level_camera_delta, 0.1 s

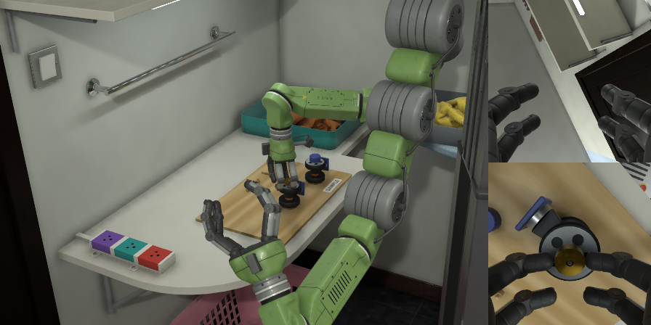R 68 859 1596, 0 100 -1, 21 -1 -98, 26, tips 19 -21 131, 18 21 131, -18 20 130, -18 -21 130. L -43 544 972, -36 -73 58, -89 45 1, 61, tips 19 39 147, 18 -39 147, -18 -39 147, -18 39 147. Base. Camera 1697, -2 44 90, 100 4 0

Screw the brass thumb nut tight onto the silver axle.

R504500492501441500500t500500500i500500500m500499500r500500500 L500499500500500500501t500500500i500500500m500499500r500501500 B500500500
